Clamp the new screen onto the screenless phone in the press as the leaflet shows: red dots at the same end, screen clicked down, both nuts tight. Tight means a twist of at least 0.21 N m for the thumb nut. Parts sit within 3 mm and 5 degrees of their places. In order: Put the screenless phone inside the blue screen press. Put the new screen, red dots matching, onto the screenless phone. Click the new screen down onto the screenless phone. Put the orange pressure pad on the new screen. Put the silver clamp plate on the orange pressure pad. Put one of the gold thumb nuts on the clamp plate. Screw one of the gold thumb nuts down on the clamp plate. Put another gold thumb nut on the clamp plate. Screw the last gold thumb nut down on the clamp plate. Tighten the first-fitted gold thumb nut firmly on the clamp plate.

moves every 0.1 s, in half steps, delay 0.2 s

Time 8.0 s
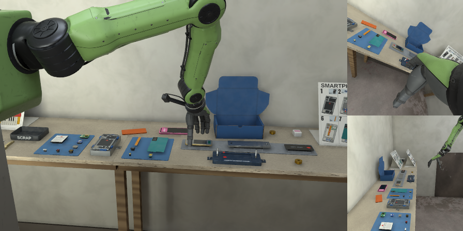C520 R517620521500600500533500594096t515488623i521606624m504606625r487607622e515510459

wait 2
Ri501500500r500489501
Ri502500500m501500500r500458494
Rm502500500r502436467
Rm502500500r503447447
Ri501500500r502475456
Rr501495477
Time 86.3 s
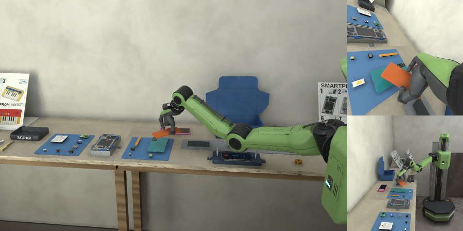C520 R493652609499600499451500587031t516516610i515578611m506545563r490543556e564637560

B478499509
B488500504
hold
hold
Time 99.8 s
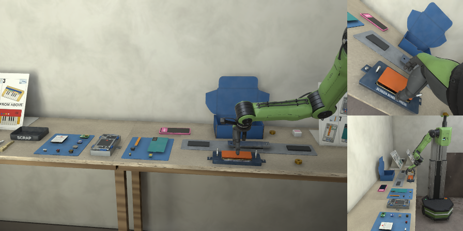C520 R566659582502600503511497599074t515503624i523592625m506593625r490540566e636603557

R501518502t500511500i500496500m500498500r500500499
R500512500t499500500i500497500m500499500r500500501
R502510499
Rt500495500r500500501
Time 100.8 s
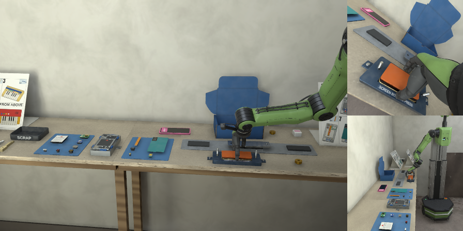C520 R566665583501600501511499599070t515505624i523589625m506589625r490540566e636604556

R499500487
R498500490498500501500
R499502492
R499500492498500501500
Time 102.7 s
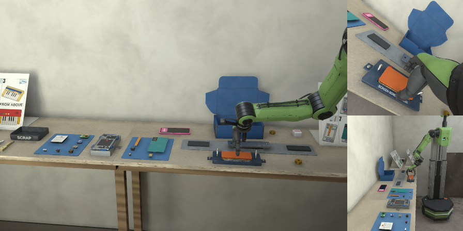C520 R565655580503600504511496599070t515505624i523589625m506589625r490540566e636602558

hold
hold
hold
hold
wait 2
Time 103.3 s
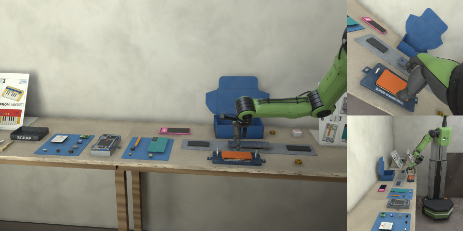C520 R565652580504600505511495599070t515505624i523589625m506589625r490540566e635602558

hold
B497500496
B490500482
B479501464
R507498501 B471501450
R510498502 B468501447
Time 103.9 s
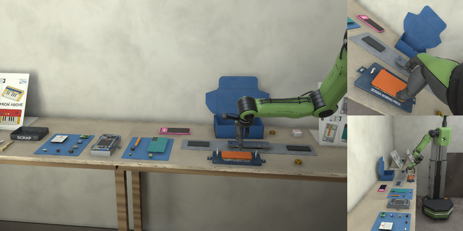C520 R574652585504600505516494599070t515505624i523589625m506589625r490540566e644602559

R505498502501500502500 B473501456
B484501472
R492500498
R489502497
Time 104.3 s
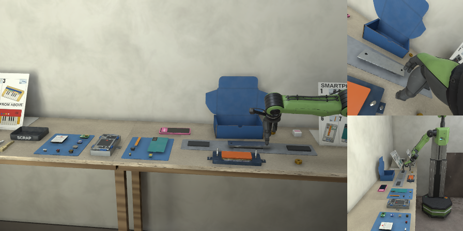C520 R604652594504600505528494596070t515505624i523589625m506589625r490540566e668602560

hold
hold
hold
R502498499
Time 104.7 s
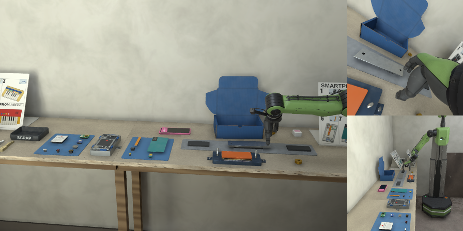C520 R601652594504600505528494596070t515505624i523589625m506589625r490540566e667602560

hold
hold
hold
hold
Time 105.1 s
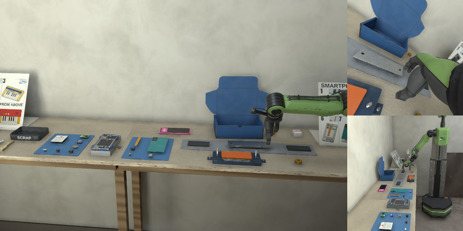C520 R601652594504600505528494596070t515505624i523589625m506589625r490540566e667602560

R485500518499494498500t500501500i500499500
R467500538500488496500t500506500i500496500m500497500r500500499
R452500556499484494500t500501500i500499500m500499500r500500499
R444500566499480494500i500499500m500499500r499500500
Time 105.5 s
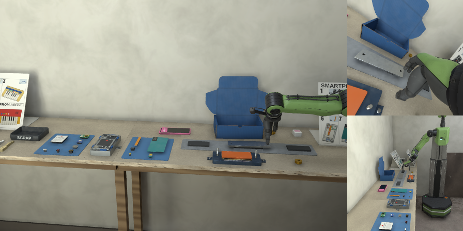C520 R599652598505600504524494597068t515506624i523588625m506589625r490540566e664602561

R441500573498478497500r500500501
R445498568499480498500t500499500
R466498544500486500500
R487498517
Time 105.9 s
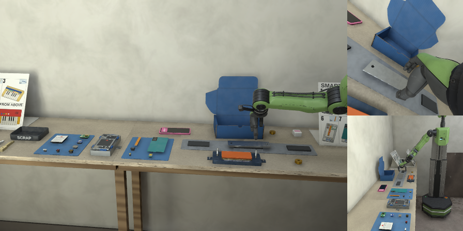C520 R587652612508600503510496599066t515506624i523587625m506588625r490540566e652600563

hold
hold
R502500499500500500500
R500500500
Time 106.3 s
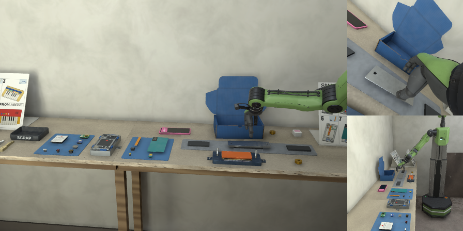C520 R585652614508600504507496600066t515506624i523587625m506588625r490540567e651599563

R500504500
R501530502498500504500
R501558502495500508500
R503562501495500508500
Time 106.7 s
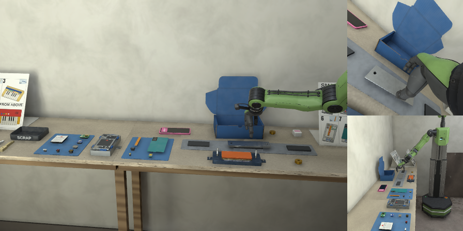C520 R585654614507600503507496600066t515506624i523587625m506588625r490540567e651599563

R500546500497498507500
R500530500499498505500
R502520499
R502514499499500503500
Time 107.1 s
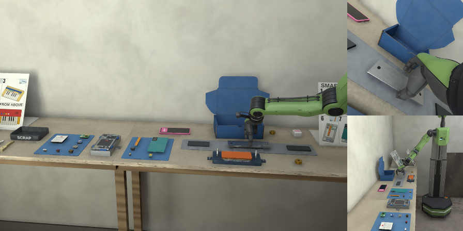C520 R585665614503600501506499600066t515506624i523587625m506588625r490540567e650601560

R500510500499500503500
R500506500
hold
hold
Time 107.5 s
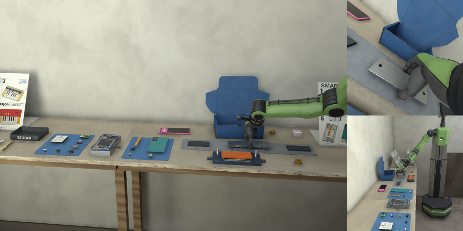C520 R585667614501600500506500600066t515506624i523587625m506588625r490540567e651602560

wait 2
R501498497t500505500i500494500m500495500
R501500497501502502500
Rm500495500
R500500500500500500500t500504500i500495500m500495500
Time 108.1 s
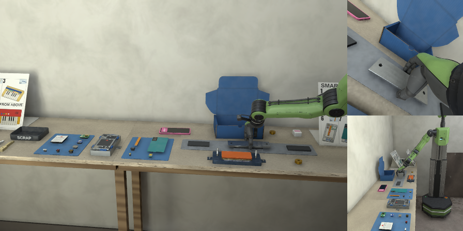C520 R585667614501600500506500600062t515508624i523585625m506585625r490540567e651602560

Rt500504500i500495500m500495500
Rt500504500i500495500m500495500
Rt500499500i501500500m500495500
Rt500505500i500498500m500498500r500500499
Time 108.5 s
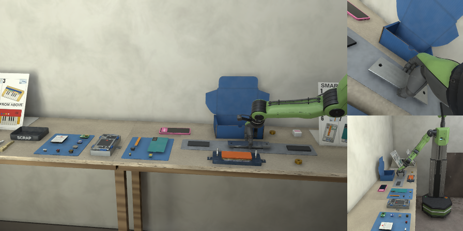C520 R586667614501600500506500600052t515511625i524579625m506578625r490540567e651602560

Rt501518497i499492499m500493498r500500497
Rt502530494i498486498m500488497
Rt502532493i499485498m499486496r500500497
R500498500t502533492i499482497m499483495r500500497
R500490500r500500497
R499480498501500497500r500500497
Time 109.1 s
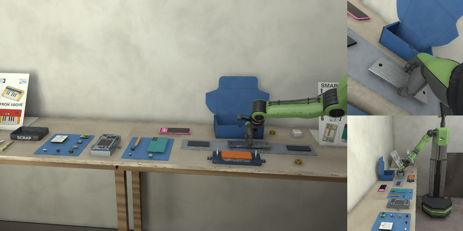C520 R585667614501600500506500600048t515515624i524578625m506578625r490540563e651602560

R499468498501500495500t503533492r500500497
R499458498503500493500
R497440499505502492500r500501497
R497430499504502491500
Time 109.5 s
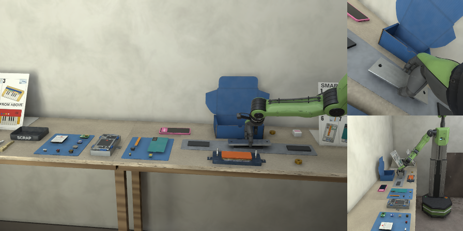C520 R586663614503600501507498600048t515514624i524577625m506577625r490540559e651601561

R497450499
R498480497501500497500r500501499
hold
R500498500
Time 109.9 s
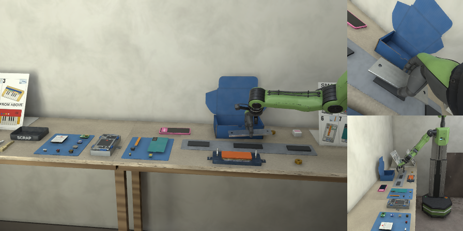C520 R585652614508600504507496600048t515514624i524577625m506577625r490541557e651599563

Rm500484496r500501499
hold
B500500501
B503500511
B508500529
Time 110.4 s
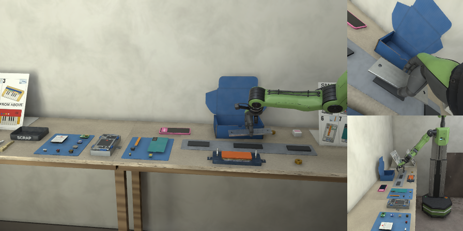C520 R585652614508600504507496600048t515514624i524577625m507577625r490543556e651599563

R495498496 B512500546
B514501552
B514501549
B511500537
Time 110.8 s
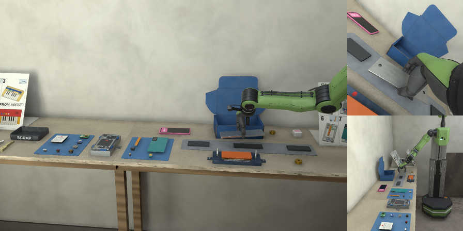C520 R567652604507600504497496600048t515514624i524577625m507577625r490543556e634599560

B505500518
R505498502
R505498502
Rt504533491m499484495
